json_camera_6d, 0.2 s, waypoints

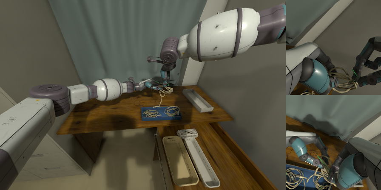R 151 -73 645, 7 86 51, 27 -51 82, 0, tips 23 50 152, 26 65 154, 9 56 78. L 134 -52 717, 83 42 -37, -56 59 -59, 0, tips 23 -51 151, 30 -67 153, 6 -67 151. Base. Head 0 36. Camera 753, 0 -81 -58
{"right": {"position": [0.151, -0.073, 0.645], "rotation": [-0.960, -0.079, 0.270, 0.271, -0.511, 0.816], "gripper": 0.000, "thumb": [0.023, 0.050, 0.152], "index": [0.026, 0.065, 0.154], "middle": [0.009, 0.056, 0.078]}, "left": {"position": [0.134, -0.052, 0.717], "rotation": [0.029, -0.691, -0.723, -0.555, 0.590, -0.586], "gripper": 0.000, "thumb": [0.023, -0.051, 0.151], "index": [0.030, -0.067, 0.153], "middle": [0.006, -0.067, 0.151]}, "base": [0.000, 0.000, 0.000], "head": [0.002, 0.620]}

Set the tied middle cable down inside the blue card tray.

{"right": {"position": [0.146, -0.072, 0.643], "rotation": [-0.983, 0.158, 0.088, 0.004, -0.467, 0.884], "gripper": 0.000, "thumb": [0.023, 0.057, 0.150], "index": [0.027, 0.059, 0.151], "middle": [0.009, 0.056, 0.078]}, "left": {"position": [0.135, -0.051, 0.716], "rotation": [0.045, -0.679, -0.733, -0.702, 0.501, -0.507], "gripper": 0.000, "thumb": [0.025, -0.071, 0.142], "index": [0.029, -0.054, 0.147], "middle": [0.006, -0.063, 0.150]}, "base": [0.000, 0.000, 0.000], "head": [0.002, 0.620]}
